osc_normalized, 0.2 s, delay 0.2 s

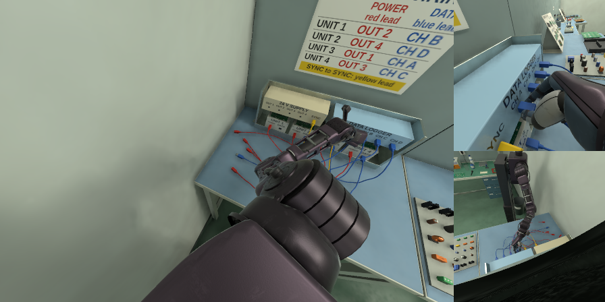R 42 -722 1033, 23 -71 -67, -95 -30 -1, 1, tips 10 32 103, 12 54 107, 5 38 52, -8 36 47, -19 35 43. Base. Head -45 55. Camera 96 -51 1526, 41 -40 -82, -71 -71 0

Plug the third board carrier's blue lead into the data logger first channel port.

[-0.012, 0.005, 0.002, 0.000, 0.000, 0.000, 1.00, -0.007, -0.022, 0.014, -0.007, 0.029, 0.022, 0.000, 0.000, 0.000, 0.000, 0.000, 0.000, 0.000, 0.000, 0.000, 0.001, -0.001, 0.002, 0.000, 0.000]
